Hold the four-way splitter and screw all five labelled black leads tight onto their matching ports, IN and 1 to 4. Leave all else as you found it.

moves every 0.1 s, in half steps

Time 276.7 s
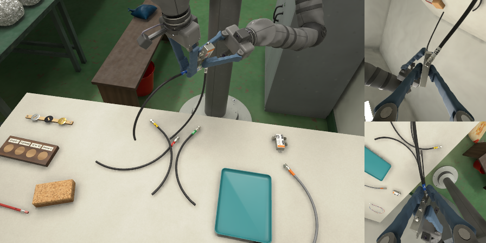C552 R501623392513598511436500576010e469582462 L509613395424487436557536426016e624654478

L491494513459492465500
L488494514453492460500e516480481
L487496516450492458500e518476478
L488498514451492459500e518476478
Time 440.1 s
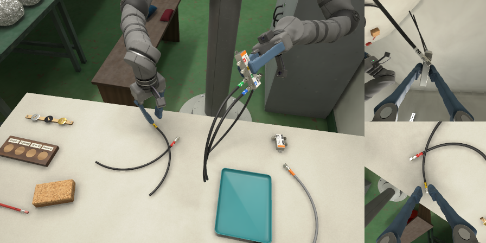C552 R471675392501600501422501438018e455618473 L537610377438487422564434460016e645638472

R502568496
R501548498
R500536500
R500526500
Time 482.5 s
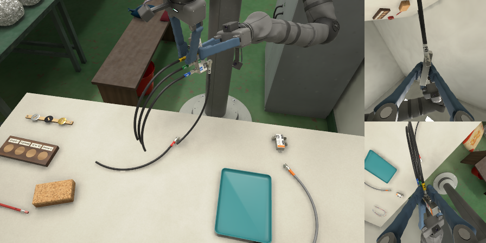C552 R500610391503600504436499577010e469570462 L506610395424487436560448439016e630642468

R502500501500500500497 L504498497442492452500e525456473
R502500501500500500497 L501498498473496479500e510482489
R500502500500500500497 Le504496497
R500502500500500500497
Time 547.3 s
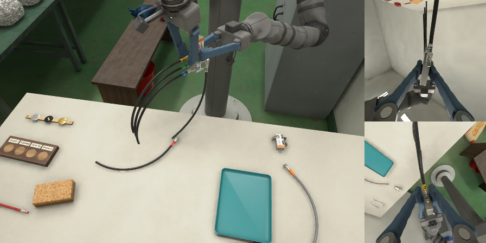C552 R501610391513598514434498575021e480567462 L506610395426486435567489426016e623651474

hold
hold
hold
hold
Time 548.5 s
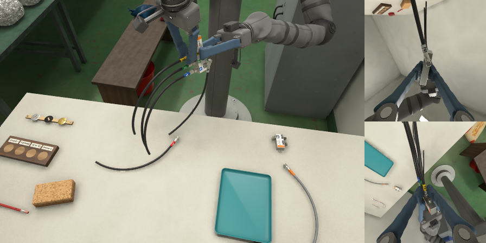C552 R501610391513598514434498575010e480567462 L506610395425486436564461433016e627646470

hold
hold
hold
hold
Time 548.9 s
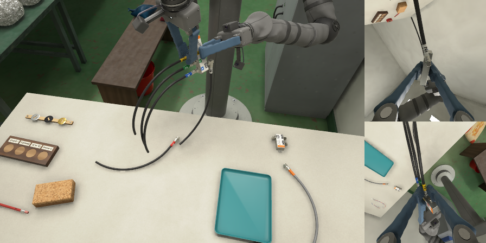C552 R501610391513598514434498575010e480567462 L507610395424487436561452437016e629644469

hold
hold
hold
hold
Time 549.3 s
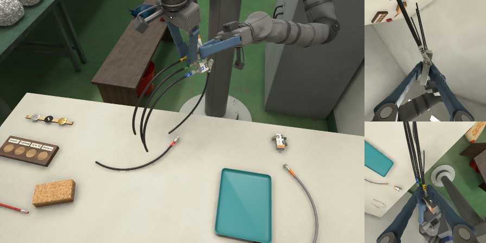C552 R501610391513598514434498575010e480567462 L507610395424487436561452437016e629644469

hold
hold
hold
hold
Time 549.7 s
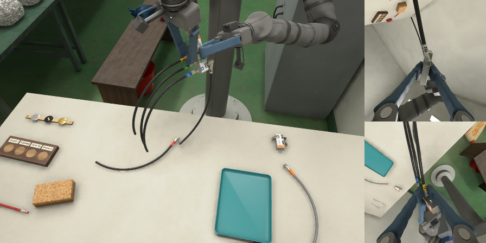C552 R501610391513598514434498575010e480567462 L507610395424487436561452437016e629644469

hold
hold
hold
hold
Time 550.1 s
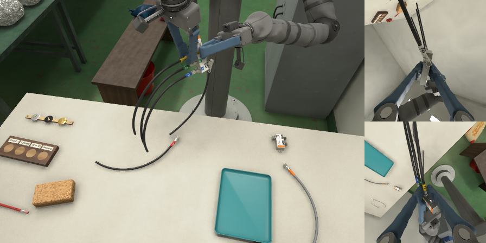C552 R501610391513598514434498575010e480567462 L507610395424487436561452437016e629644469

hold
hold
hold
hold
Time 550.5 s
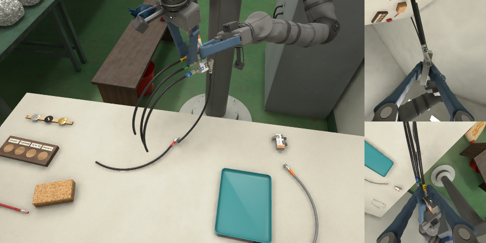C552 R501610391513598514434498575010e480567462 L507610395424487436561452437016e629644469

hold
hold
hold
hold
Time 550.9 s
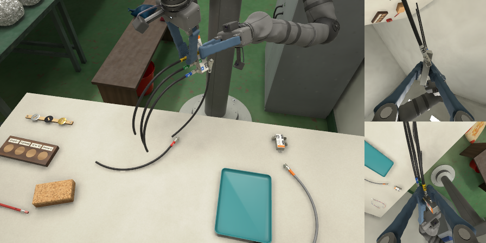C552 R501610391513598514434498575010e480567462 L507610395424487436561452437016e629644469

hold
hold
hold
hold
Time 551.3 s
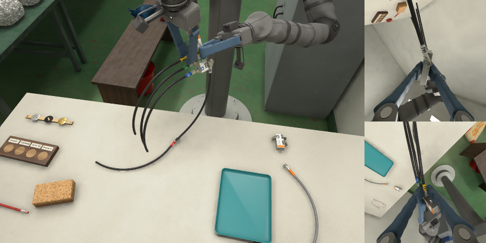C552 R501610391513598514434498575010e480567462 L507610395424487436561452437016e629644469

hold
hold
hold
hold
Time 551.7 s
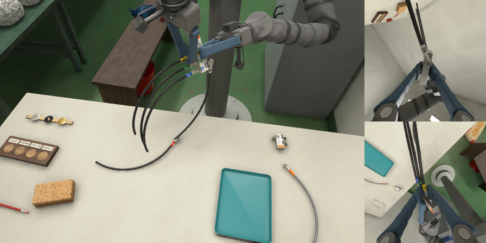C552 R501610391513598514434498575010e480567462 L507610395424487436561452437016e629644469

hold
hold
hold
hold
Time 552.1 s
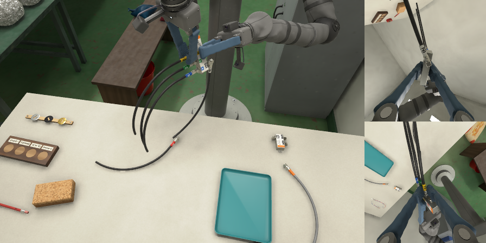C552 R501610391513598514434498575010e480567462 L507610395424487436561452437016e629644469

hold
hold
hold
hold
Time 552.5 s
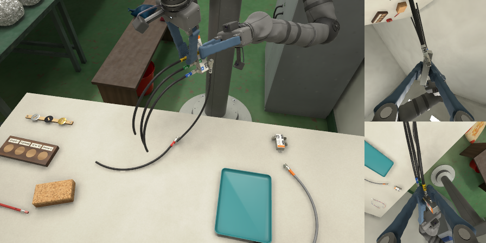C552 R501610391513598514434498575010e480567462 L507610395424487436561452437016e629644469

hold
hold
hold
hold
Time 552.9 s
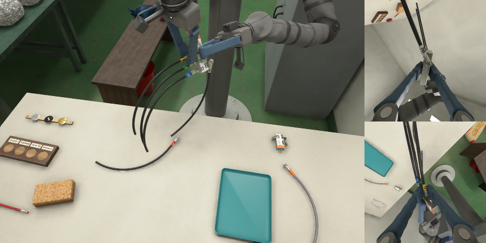C552 R501610391513598514434498575010e480567462 L507610395424487436561452437016e629644469

hold
hold
hold
hold
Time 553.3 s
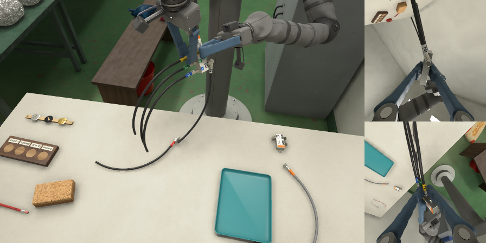C552 R501610391513598514434498575010e480567462 L507610395424487436561452437016e629644469

hold
hold
R500500500500500500511
hold
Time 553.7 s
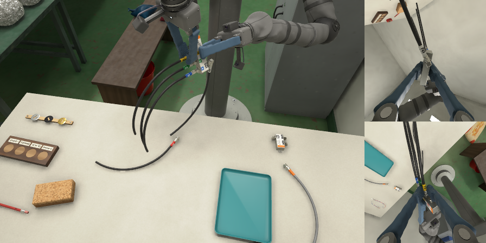C552 R501610391513598514434498575010e480567462 L507610395424487436561452437016e629644469

hold
hold
hold
hold
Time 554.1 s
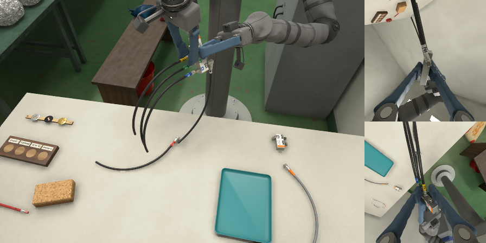C552 R501610391513598514434498575021e480567462 L507610395424487436561452438016e629644469

hold
hold
L500500500509500509500
L499500502534504531500
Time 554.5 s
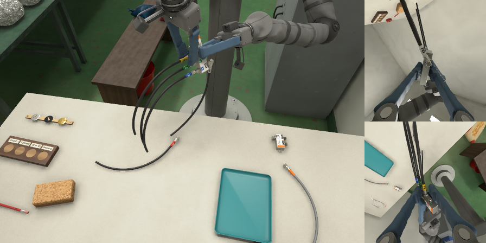C552 R501610391513598514434498575021e480567462 L507610395424487436562452437016e628644469

L497500501561508556500
L497498501583512574500
L499498502594512584500e438562554
L499498502597512586500
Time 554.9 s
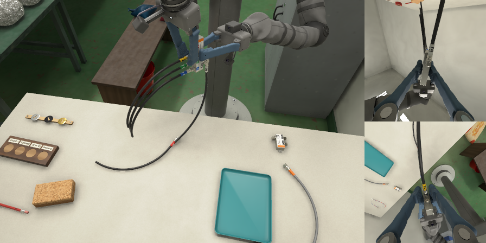C552 R501610391513598514434498575021e480567462 L506610395425486435566499425016e622651475

L499500502589510580500
L499500502563508557500
R500502500 L500500500534504534500
hold
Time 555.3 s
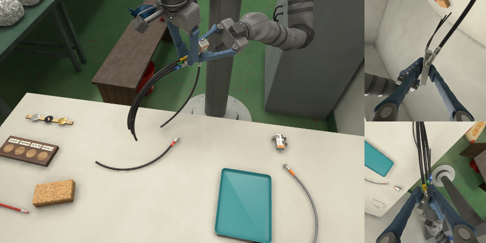C552 R501610391513598514434498575021e480567462 L506610395427487433554549431016e614658481

hold
R500500500
hold
L500498500500500500500
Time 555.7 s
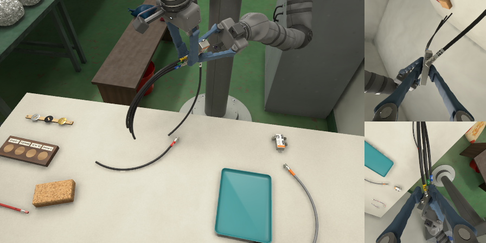C552 R501610391513598514434498575021e480567462 L506610395427486433553551432016e613659482

hold
R500500500500500500479
hold
hold
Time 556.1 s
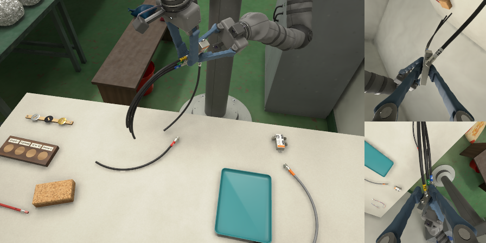C552 R501610391513598514434498575021e480567462 L506609395427486433553551432016e613658482

hold
hold
hold
hold
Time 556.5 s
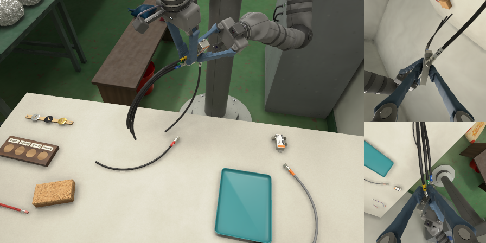C552 R501610391513598514434498575010e480567462 L506609395427487433553551432016e613658482

hold
hold
hold
L502500501492500494500
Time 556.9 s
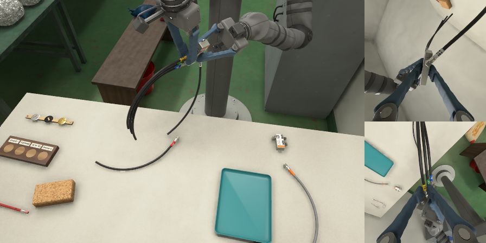C552 R501610391513598514434498575010e480567462 L506609395427486433553551432016e613658482

L502500501477496479500
L502500501460494464500
L502500501450492454500
L502500501443492448500
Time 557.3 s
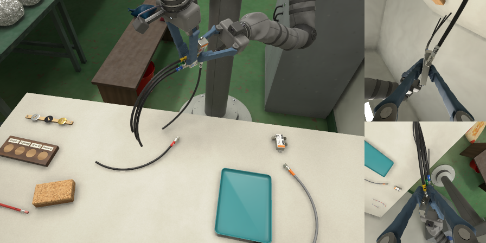C552 R501611391514598514434498575010e480567462 L506610395427486433561532427016e616656479

L502500501440494446500
L502500501440494446500
L502500501440494446500
L502500501440492446500
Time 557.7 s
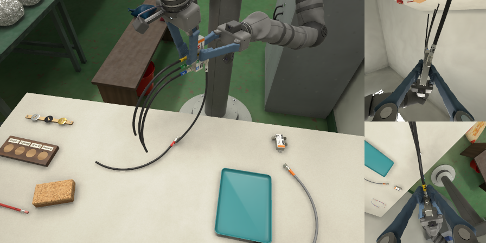C552 R501611391514598514434498575010e479567462 L506609395426486434567491426016e623651474

L502500501438492446500
L502500501446494452500
L502502501461496466500
hold
